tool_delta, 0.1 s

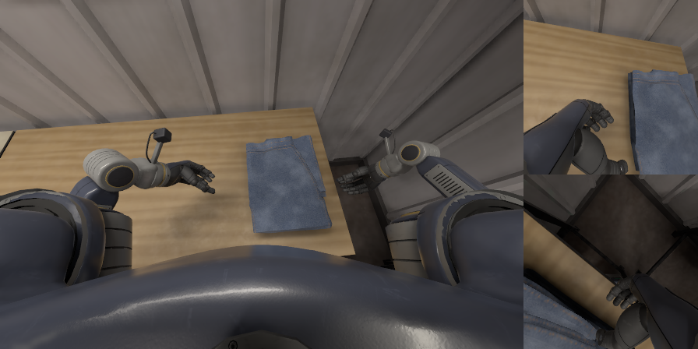R 300 608 243, -84 54 -10, 53 84 10, 47, tips 15 16 124, 21 78 126, 4 77 125, -12 79 122, -27 81 109. L -156 491 192, 73 65 -23, 28 -58 -77, 63, tips 15 -8 124, 21 -86 125, 4 -86 125, -13 -85 121, -28 -88 109. Base. Head 0 66. Camera 1523, 0 91 41, 100 0 0

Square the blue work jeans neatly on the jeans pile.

R500504510499502505501t500499500i500500500m500500500r500500500l500500500 L500500500500500500501t500500500i500500500m500500500r500500500l500499500 B500500500
